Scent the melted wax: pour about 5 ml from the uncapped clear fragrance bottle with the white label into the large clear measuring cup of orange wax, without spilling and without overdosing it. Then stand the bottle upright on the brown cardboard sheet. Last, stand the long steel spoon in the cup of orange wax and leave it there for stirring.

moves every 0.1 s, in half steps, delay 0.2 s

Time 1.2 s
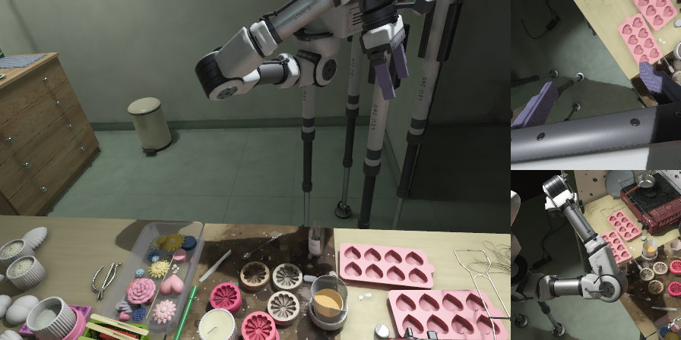C538 R570580409530593477447496415110e475571428

hold
R497506497500506500500
R492514493501516498493
R486524486501526498500
R481532482501534498495
R478538479501538498500
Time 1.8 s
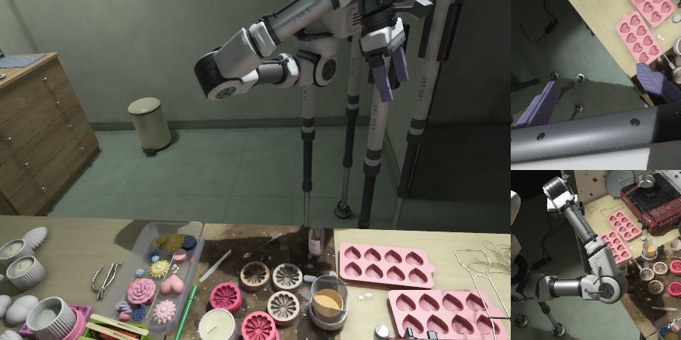C538 R568583407528593475439497421103e474572429

R478538479501540496496e479500526
R476538478501540496500e481496527
R478538480501540496496
R478540480501540498500
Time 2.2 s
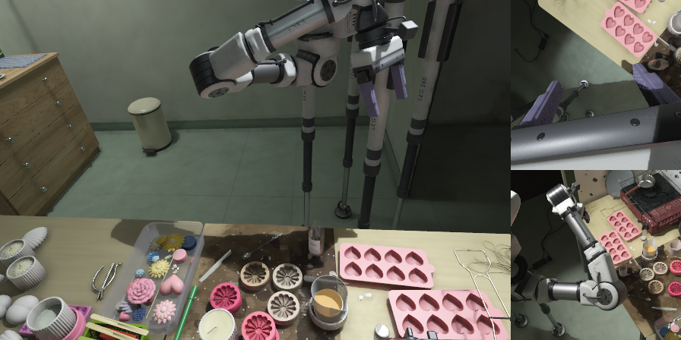C538 R564591403522592469419499441094e470572434

R476540478500540500497
R478540479498540499500
R478542480494540500497
R478544480493540502500e497482514
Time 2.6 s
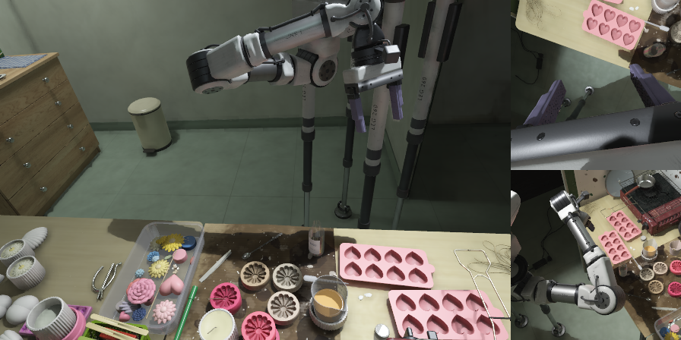C538 R559599398513592464406501467087e468571438

R478542480492540503500
R478542480490540505500
R477544482487540506497
R477546482487538506500
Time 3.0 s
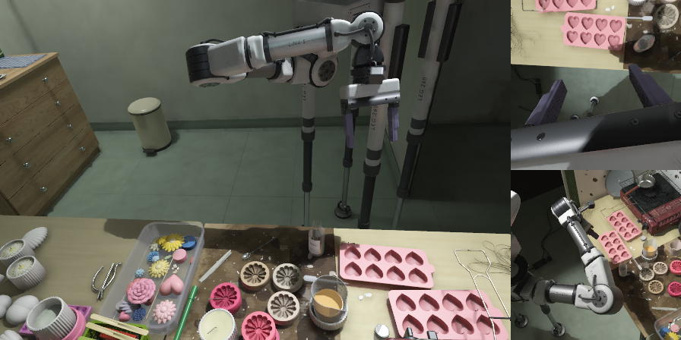C538 R554608394500590456400498495084e468568439

R479544483487538506500
R479544483486536508500
R478544485486536509500
R478544485486536509500
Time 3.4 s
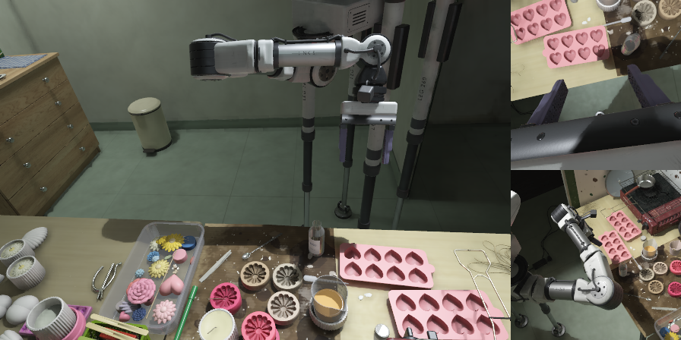C538 R550616391486586451402495520081e470565437

R480544486484536509500
R480544486483536511500
R479542487482536512500
R479542487482536512500
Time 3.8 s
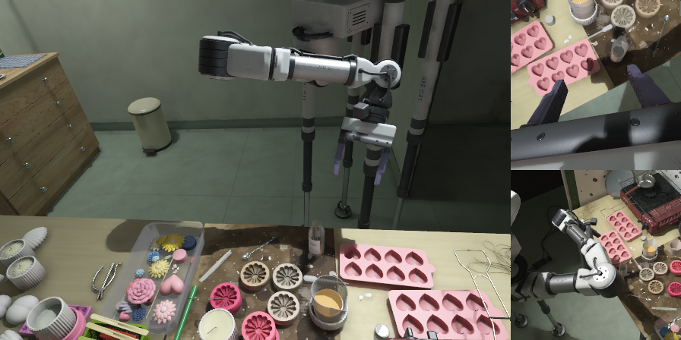C538 R545627388464578448413491548081e479562428

R481544488483536511500
R481544488483534511500
R480544490484534513500e554516455
R482544491484536513500e564500458
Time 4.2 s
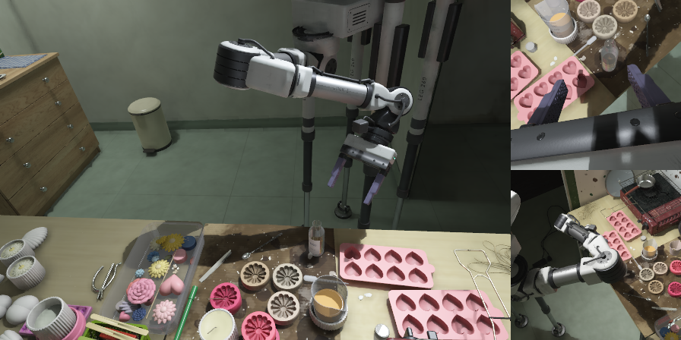C538 R542635386447569451426492567081e487564421

R482542491482536512500e565500461
R482542491483534511500e563504467
R483542493485532511500e557506469
R485534494487528510500e551508475
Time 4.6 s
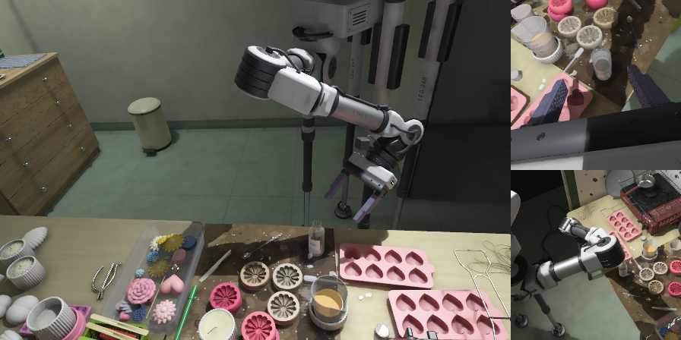C538 R537644384430558459446495584081e499566412

R489526496491522507500e537506482
R494516498494512504500e523504490
R498506499497504501500
hold
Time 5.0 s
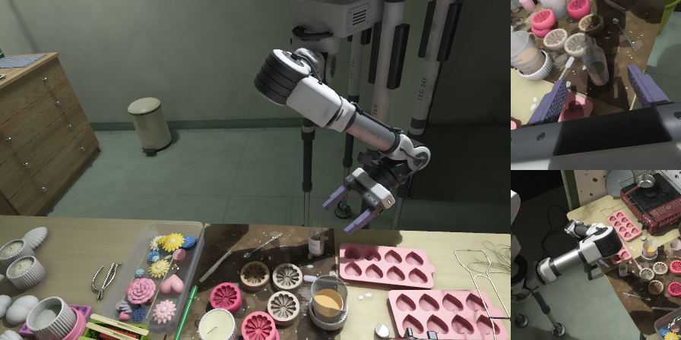C538 R534651383419550468463500593081e511567406

R500500500
R500500500500500500496
R491506494
R477514489501500498490
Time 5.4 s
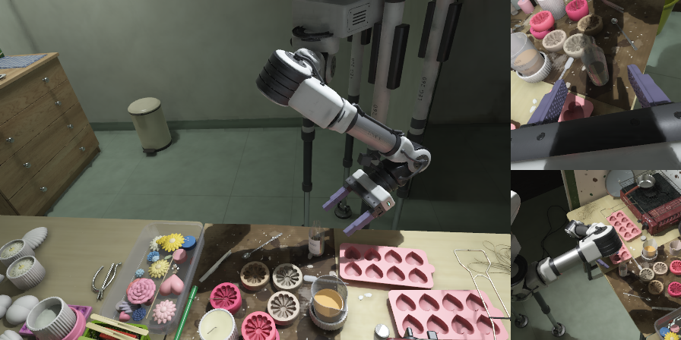C538 R534651383419550468463500593081e511567406

R460524482
R448530480500500500493
R449532478e473506509
R454530480500500500496e480506507
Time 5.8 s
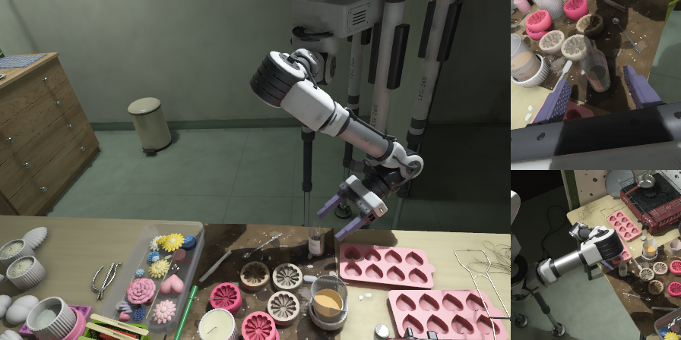C538 R527655379419550468463500593064e506569407

R464524484e483506506
R470522488e485506505
R480514492
R491506496
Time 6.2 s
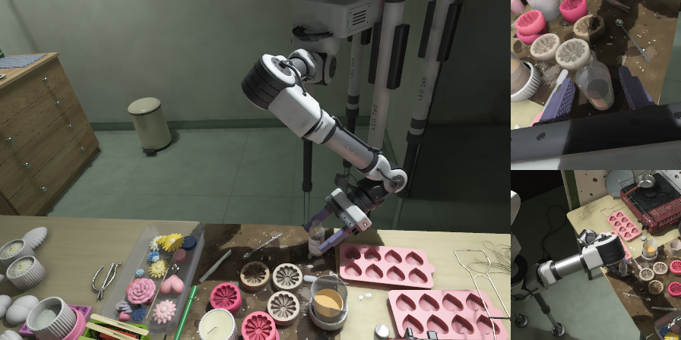C538 R520660376419550468463500593060e503570408

hold
hold
R502500501500500500471
hold
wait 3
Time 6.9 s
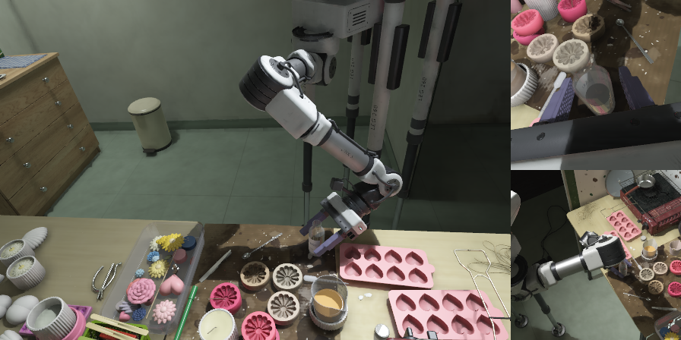C538 R518662376419550468463500593060e502571409

hold
hold
hold
R500500500500500500493
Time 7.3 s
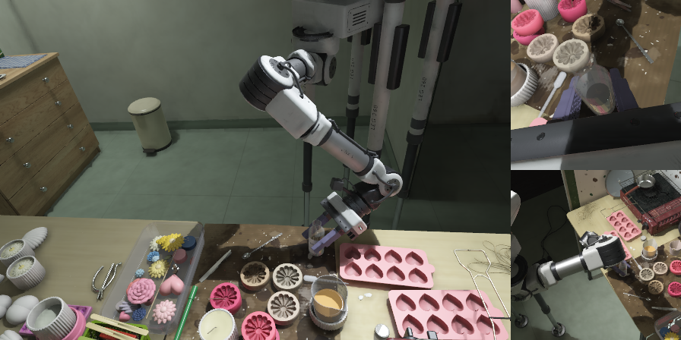C538 R518662376419550468463500593038e502571409

R500500500500500500504
hold
hold
hold
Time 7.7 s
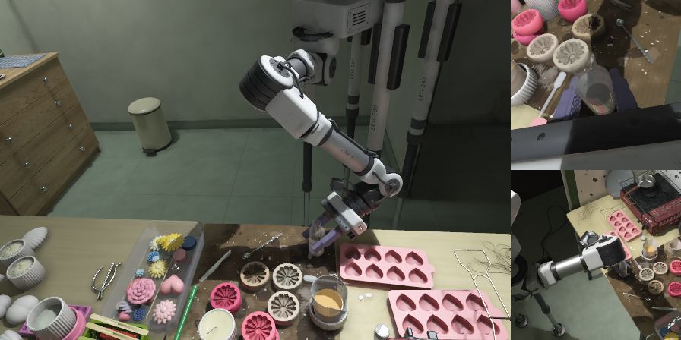C538 R518662376419550468463500593037e502571409

hold
R502476494500500494500
R508454486501500487500
R517440472501500477500
R525442458501500466500e448478540
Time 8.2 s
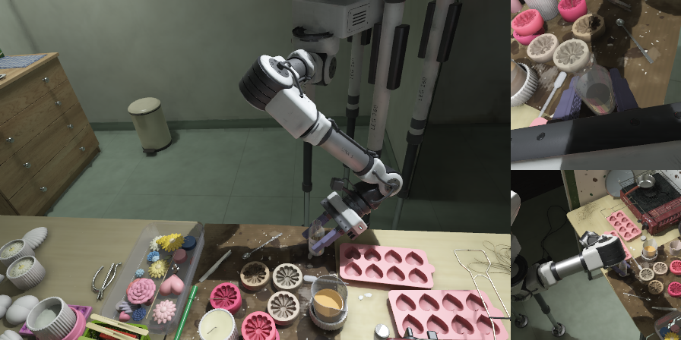C538 R518659375421552468463501593037e500567411

R531456443501500460500e443498536
R536476437501500460500e460512521
R543492429503500460500e480518507
R544498425503500460500e485526500
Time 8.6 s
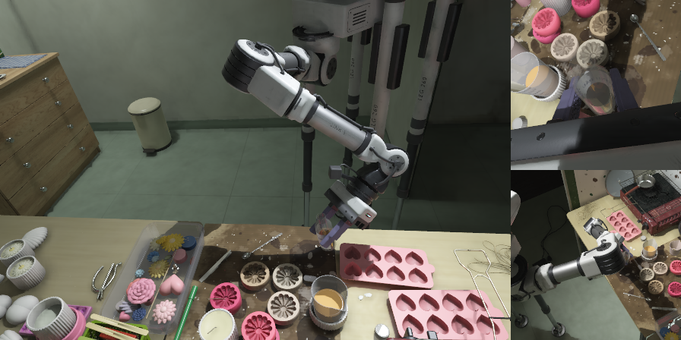C538 R523649367433567469465508593037e492564417

R544502421501500460500e489532496
R546504421499498459500e492536493
R547506424500498461500e498540488
R543504429499500463500e501540487
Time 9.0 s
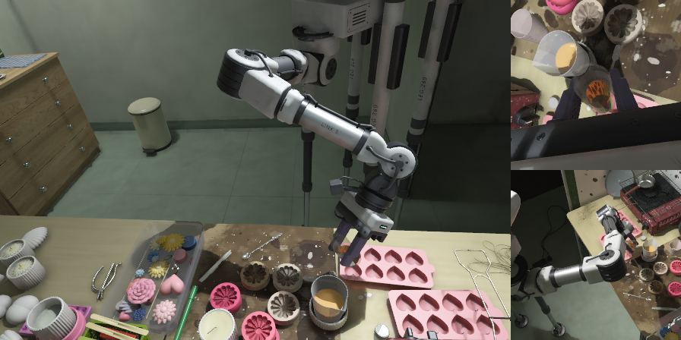C538 R532648350457585470469517594037e488570417

R535502443501500470500
R524502460500500478500
R514502480
R505502493500500496500
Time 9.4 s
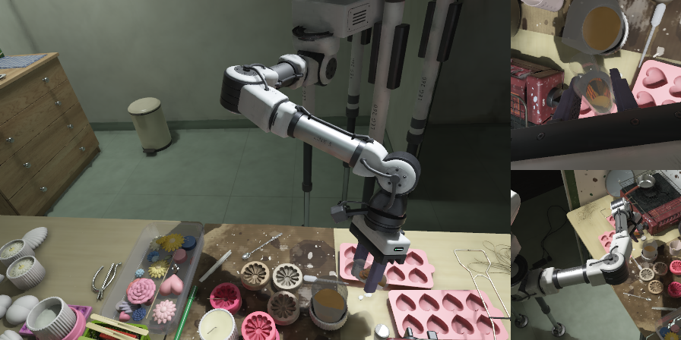C538 R539649337477593470473523594037e489576415

hold
hold
R496500500501500492500
R494500500501500481500
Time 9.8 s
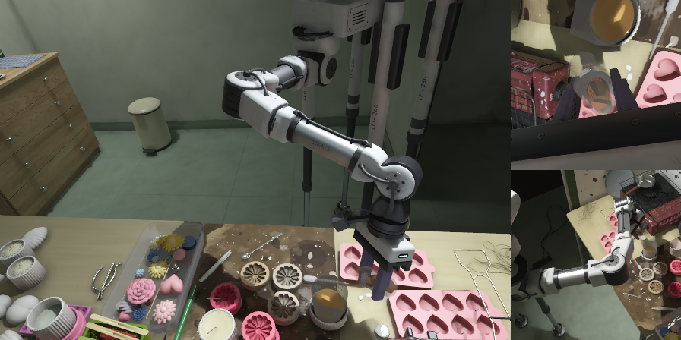C538 R541649335482594470474525593037e489578414

R496502500500500472500
R500504500501500466500
R502504501502500462500e459538529
R500504500503500460500
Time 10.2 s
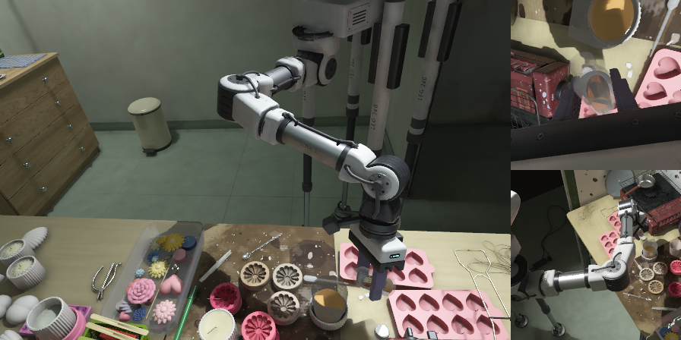C538 R540649335492595470477527593037e484581417

R498500499502500462500
R498498499501500464500
R500494500500500468500
R502494501500500472500
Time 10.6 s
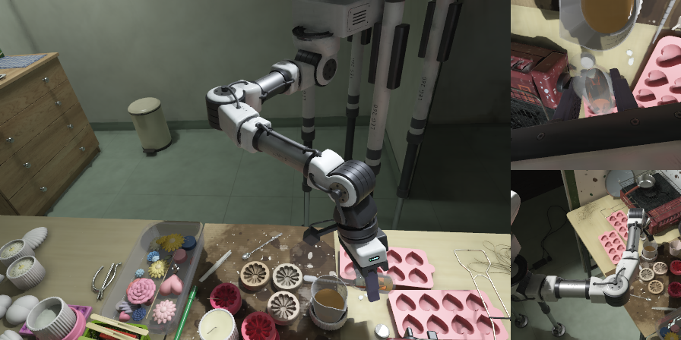C538 R540650335518594471486531594037e476590423

R504494501501500477500e489528513
R504494500501500481500
R503496499501500486500
R500498500500500489500
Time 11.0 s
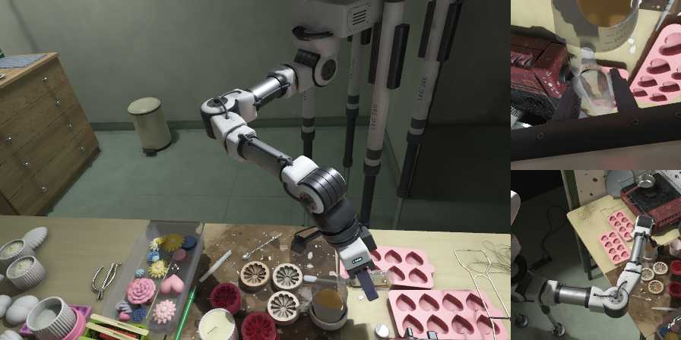C538 R541649335537588471492534594037e472598428

R502498501500500494500
R502496501500500494500
hold
hold
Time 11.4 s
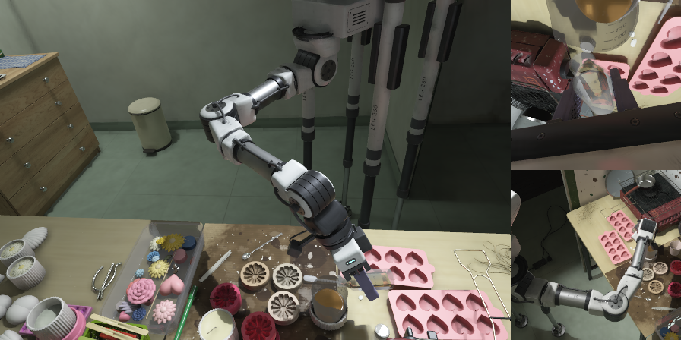C538 R541648335544585471495534594037e471602429

R500500500501500498500
hold
hold
hold
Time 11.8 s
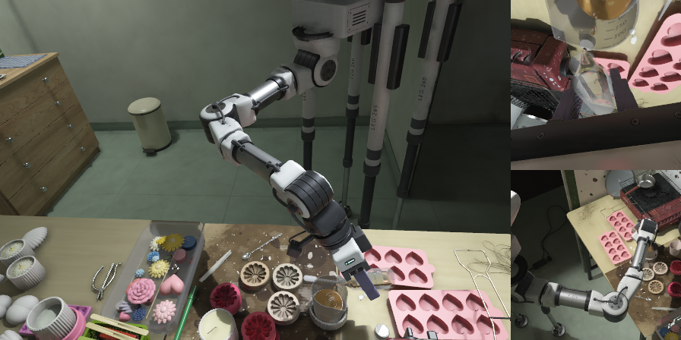C538 R541648335546584472496534594037e471603429

hold
hold
hold
hold
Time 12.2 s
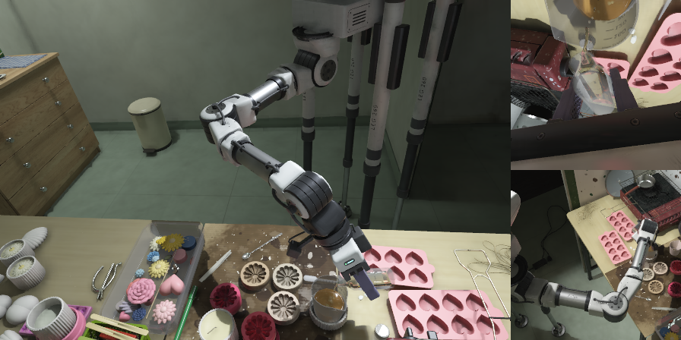C538 R541648335546584472496534594037e471603429

hold
R500500500499500502500
R498502499498500510500
R497506501499500519500
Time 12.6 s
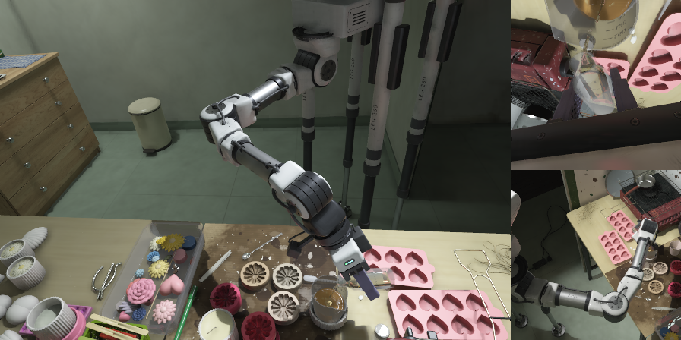C538 R541648335546584472496534594037e471603429

R497510501499500530500e514452480
R496510500499500536500
R496506499498500538500
R500502500498500538500
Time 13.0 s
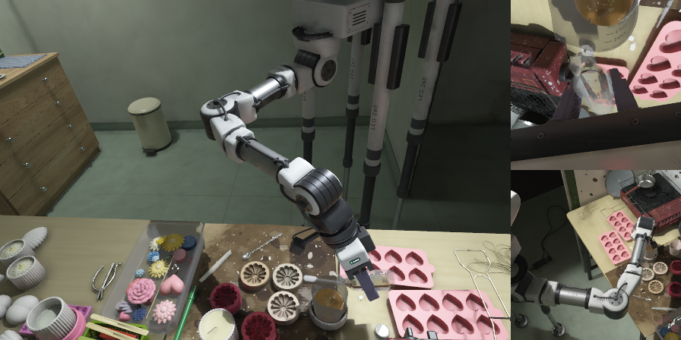C538 R541649335536589471492534594037e472598427

R502500501500500539500
R502496501500500539500
R500494500498500538500
R498494499497500535500e543456472
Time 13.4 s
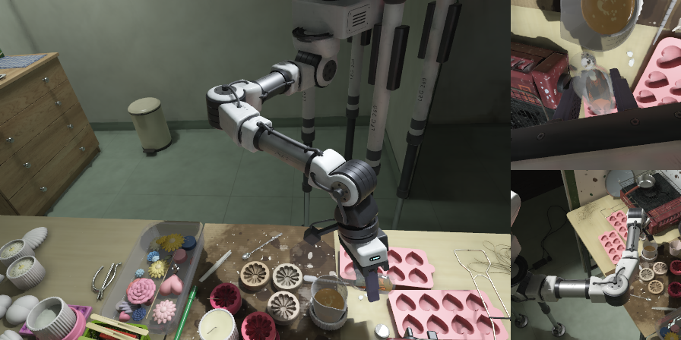C538 R540650335507595471482530594037e480585420

R498494499499500530500
R498494499499500523500
hold
hold
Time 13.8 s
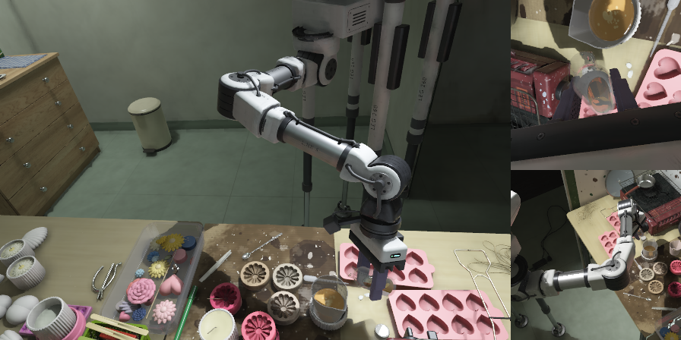C538 R540649335487595470476526593037e487579416

hold
R490498513501500509500
R478494530499500519500
R465492544499500530500
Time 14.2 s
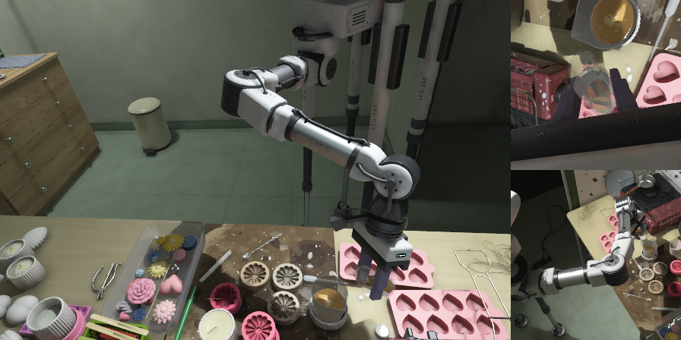C538 R540648335481594470474525593037e489577415

R460490553499500536500e505456509
R458488557500500539500e510452508
R457486560499500540500e510460506
R455490560499500540500e500488504
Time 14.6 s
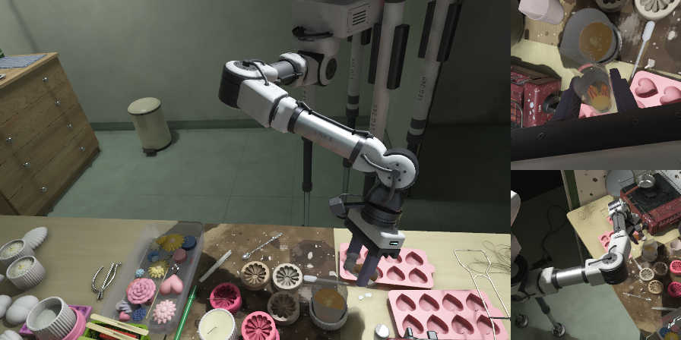C538 R534647343465589469470520593037e489572416

R456492558499500540500
R458500557499502540500
R462512554499502540500
R469540546498500538500e531510476
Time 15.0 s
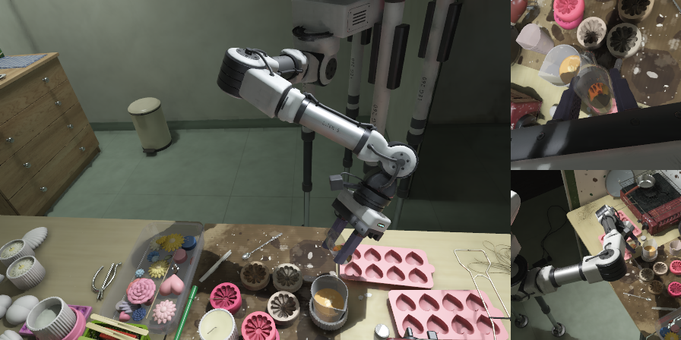C538 R524645357439573469465511593037e490566417

R472562538499500534500e539528466
R481566527501500526500e535540466
R489558517500500517500e525542473
R495542507499500508500
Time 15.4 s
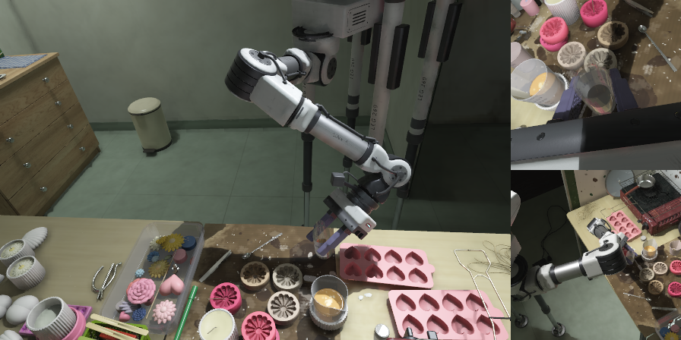C538 R519652365424556468463503593037e495568413

R499528502
R500514500
R500506500500500500500
hold
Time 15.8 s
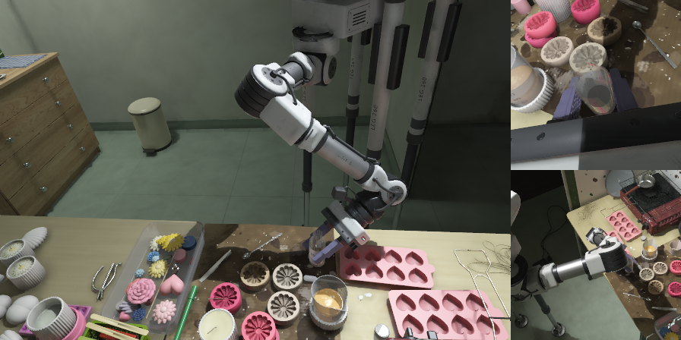C538 R517661367419550468463500593037e499575409

hold
R500502500500500500527
hold
hold
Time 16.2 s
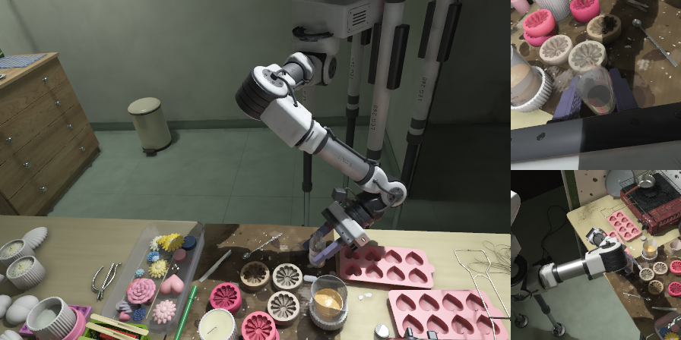C538 R517662367419550468463500593037e499576409

hold
hold
hold
hold
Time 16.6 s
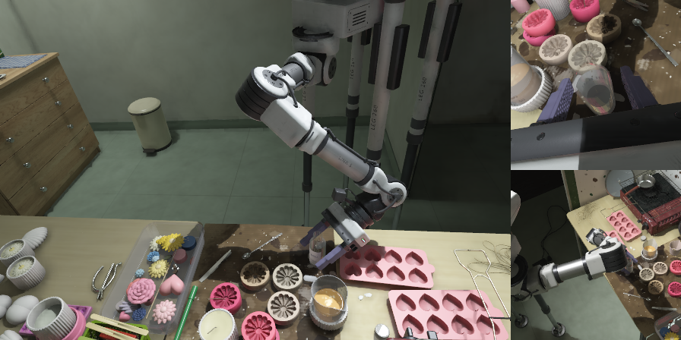C538 R517662367419550468463500593064e499576409

hold
R511476504501500496500
R526450510505498493500
R541424516506496491500
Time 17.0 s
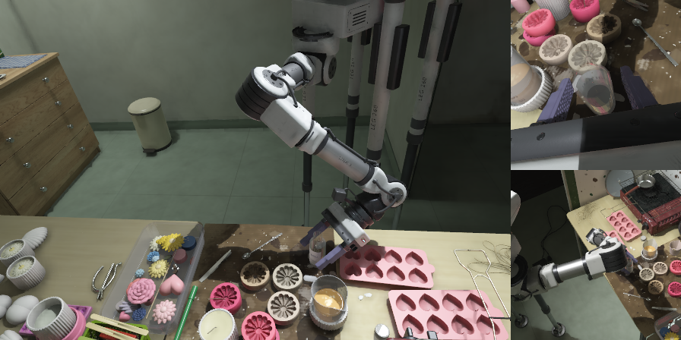C538 R517662367419550468463500593064e499575409

R546414520506496490497e498438521
R540410524508494486500e488432532
R524418531512492481489e469436546
R480456539514490475500e425460570
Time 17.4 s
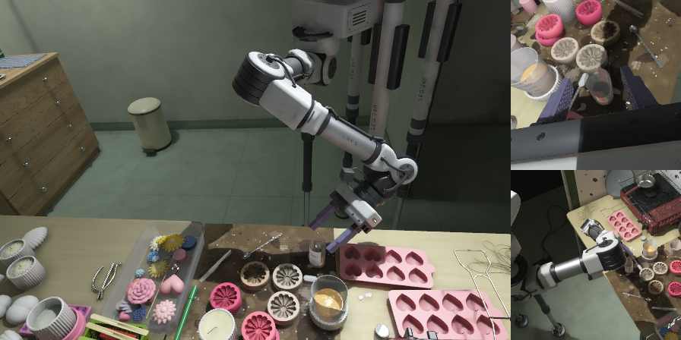C538 R526646371424557468461499592064e497563414

R438498544518490471480e378506592
R410524548519488467500e359528619
R406530549518488464492e364540638
R408532548518488466500e385540646
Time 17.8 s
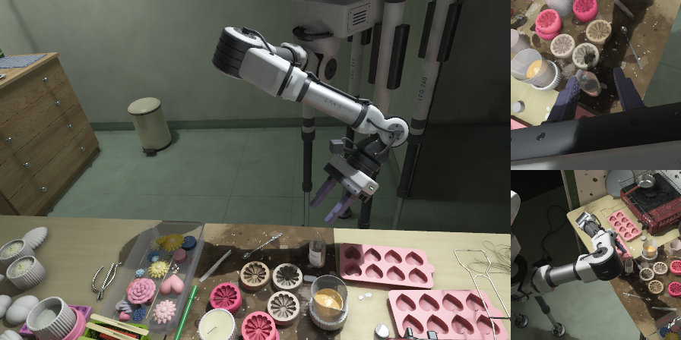C538 R522638378436570469455498589044e484559425

R414540544517488468496e411540639
R437556533514490475500
R463572522511494483500
R486582509506496490500
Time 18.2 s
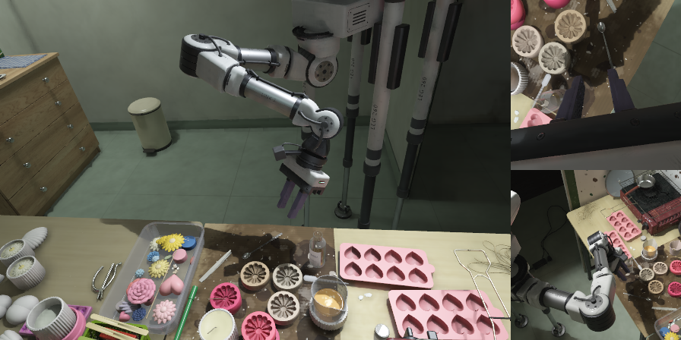C538 R501646388460588475446499584032e457569458

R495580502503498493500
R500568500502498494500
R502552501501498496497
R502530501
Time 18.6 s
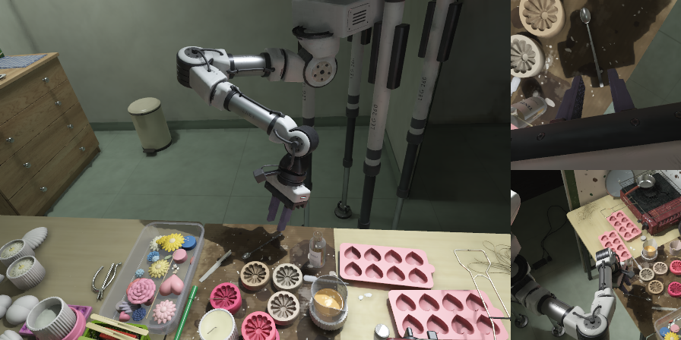C538 R498661390467592478443500582032e455578460

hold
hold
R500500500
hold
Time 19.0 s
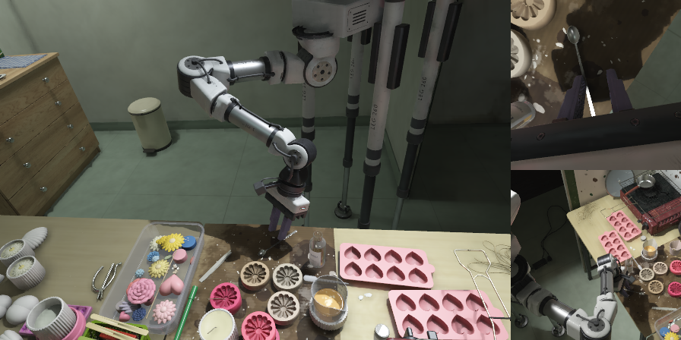C538 R499668391469593478443500582029e454582459

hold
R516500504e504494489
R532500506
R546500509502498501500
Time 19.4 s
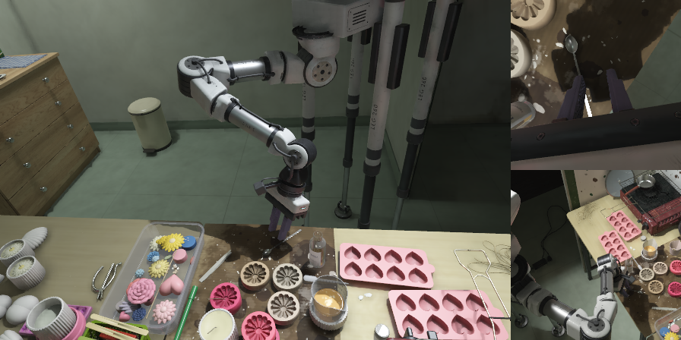C538 R499668390469593478443500582029e454582459

R549500511
R544500509500498500500
R532500506
R516500504
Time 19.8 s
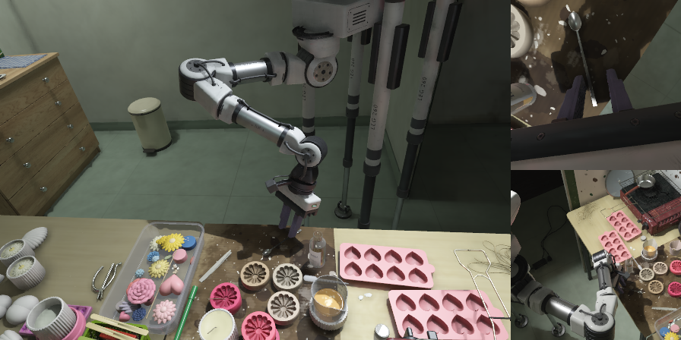C538 R508668392469593478442500581029e457583452

R506500502501498498500
hold
R500500500500500500500
hold
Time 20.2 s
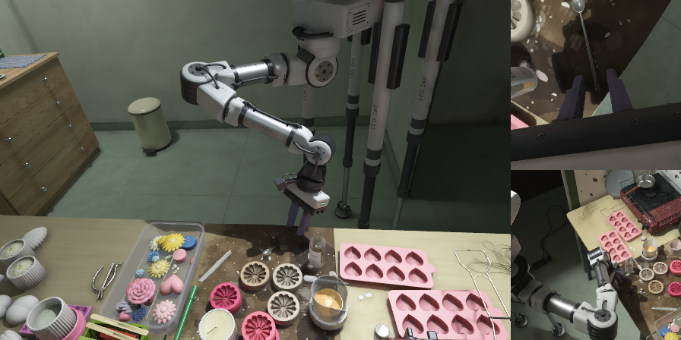C538 R511668393470593478441500581029e457584451

hold
R500500500500500500497
R499504497
R498506495500500500495
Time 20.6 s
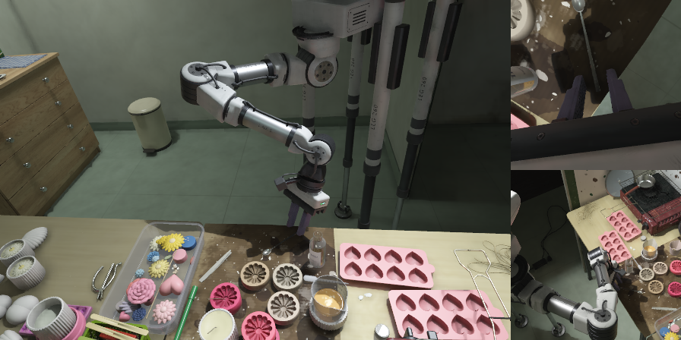C538 R511668393470593478441500581029e457584451

R498508495
R499508497
R500510500
R500510500
